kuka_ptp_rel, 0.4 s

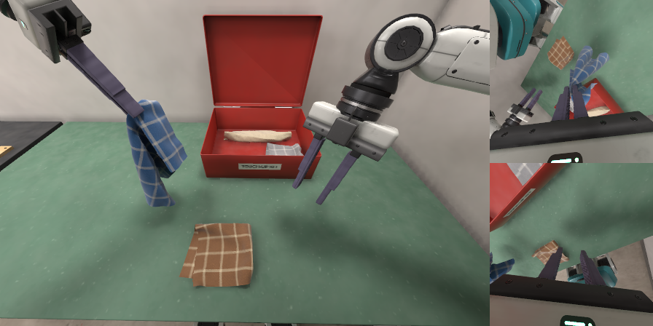R joints 106 48 -93 109 121 -88 -76, 365 -137 979, -23 25 -94, -67 -74 -3, 45. L joints 109 52 -79 83 127 -103 9, 449 213 1117, -10 -48 -87, 55 70 -45, 9. Torso joints 309. Base. Head 0 46. Camera 151 0 1280, 70 0 -72, 0 -100 0

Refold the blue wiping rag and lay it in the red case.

R: PTP_REL {A1 -2.40, A2 1.42, A3 1.28, A4 -1.31, A5 4.14, A6 4.66, A7 5.98}
R: GRIP(42.7)
L: PTP_REL {A1 -0.38, A2 -4.19, A3 1.81, A4 -5.58, A5 0.08, A6 -5.45, A7 -11.27}
L: GRIP(7.0)
